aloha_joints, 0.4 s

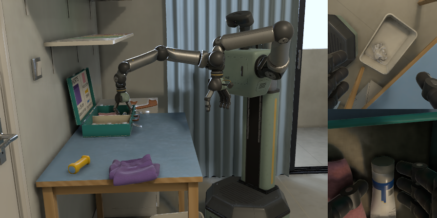R joints 108 35 -137 52 -71 35 -38, 639 -458 804, -3 3 -100, -81 59 4, 37, tips 0 -28 145, 23 26 147, 0 27 147, -23 26 147. L joints 136 37 -124 110 -74 31 -22, 498 214 951, 1 0 -100, 100 0 1, 89, tips 0 54 145, 23 -53 147, 0 -52 147, -23 -53 147. Torso joints 588. Base. Camera 1671 1380 1352, -57 -78 -24, -80 60 -3
[2.367, 0.637, -2.164, 1.928, -1.285, 0.541, -0.393, 0.71, 0.000, 0.054, 0.145, 0.023, -0.053, 0.147, 0.000, -0.052, 0.147, -0.023, -0.053, 0.147, 1.878, 0.618, -2.387, 0.905, -1.232, 0.614, -0.666, 0.29, 0.000, -0.028, 0.145, 0.023, 0.026, 0.147, 0.000, 0.027, 0.147, -0.023, 0.026, 0.147, 0.588, 0.000, 0.000, 0.000]

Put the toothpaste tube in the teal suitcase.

[2.368, 0.638, -2.164, 1.929, -1.285, 0.541, -0.392, 0.71, 0.000, 0.054, 0.145, 0.023, -0.052, 0.146, 0.000, -0.053, 0.147, -0.023, -0.052, 0.147, 1.907, 0.646, -2.365, 0.950, -1.239, 0.581, -0.637, 0.31, 0.000, -0.030, 0.145, 0.023, 0.027, 0.147, 0.000, 0.026, 0.147, -0.023, 0.026, 0.147, 0.588, 0.000, 0.000, 0.000]
